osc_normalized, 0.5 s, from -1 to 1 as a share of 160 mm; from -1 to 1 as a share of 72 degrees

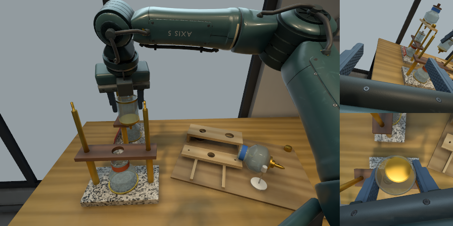R 517 -131 268, 37 -8 -93, -21 -98 0, 56. L 399 275 269, 84 -54 -7, -52 -84 16, 110. Base. Head -28 29. Camera 110 -43 463, 78 -41 -48, -47 -88 0

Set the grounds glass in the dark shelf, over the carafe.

[-0.121, 0.267, -0.190, 0.000, 0.000, 0.002, 0.17, 0.000, 0.000, 0.000, 0.000, 0.000, 0.000, -1.00, 0.000, 0.000, 0.000, 0.000, 0.000]
